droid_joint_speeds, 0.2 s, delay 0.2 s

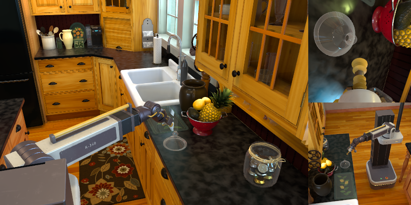R joints 62 92 51 18 0 -47 86, 368 -605 154, 32 -62 -72, 40 -60 70, 40. Torso joints 690. Camera -749 -192 834, 87 -25 -42, -28 -96 0

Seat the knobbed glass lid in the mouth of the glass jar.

[-0.01, -0.18, 0.005, 0.006, -0.01, 0.18, 0.02, 0.00, 0.000]
